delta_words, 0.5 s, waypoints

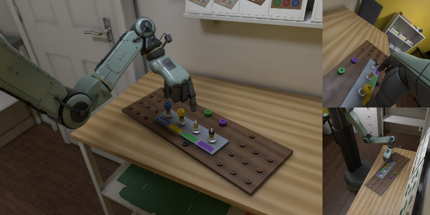R -2 544 818, 0 100 0, 67 0 -74, 75, tips 19 -8 148, 19 119 150, 8 53 90, -14 48 80. Base. Camera 1473, -7 57 82, 99 12 0

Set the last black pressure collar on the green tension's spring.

R right 1 down 12 near 13 ccw 1 close 31t500521497i500478492m500500500r500500500 B500500500
